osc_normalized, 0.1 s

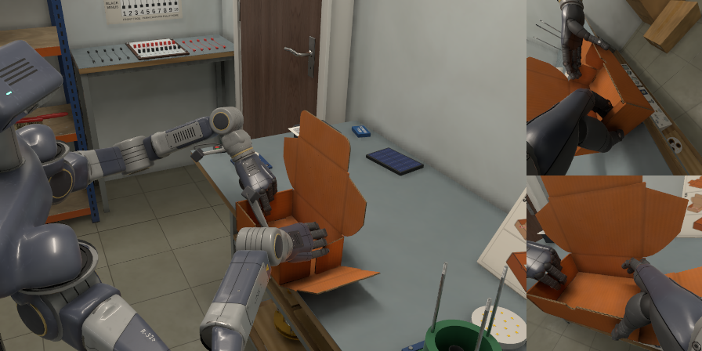R 524 -68 70, 3 70 -71, 100 1 5, 96, tips -10 8 122, 21 130 107, 4 130 108, -13 130 105, -32 124 84. L 553 115 43, 26 4 -96, -2 100 4, 5, tips 15 -36 124, 23 -56 124, 6 -56 123, -11 -44 55, -22 -42 51. Base. Camera 117 -898 727, 36 81 -47, 91 -40 0

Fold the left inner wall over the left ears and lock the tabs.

[0.000, 0.000, 0.000, 0.000, 0.000, 0.000, -0.91, 0.000, 0.000, 0.000, 0.000, 0.000, 0.000, 0.000, 0.000, 0.000, 0.000, 0.000, 0.000, 0.000, 0.000, 0.000, 0.002, 0.001, -0.022, 0.000, 0.000, 0.000, 1.00, 0.000, 0.000, 0.000, 0.000, 0.000, 0.000, 0.000, 0.000, 0.000, 0.000, 0.000, 0.000, 0.000, 0.000, 0.000, 0.000, 0.000, 0.000]
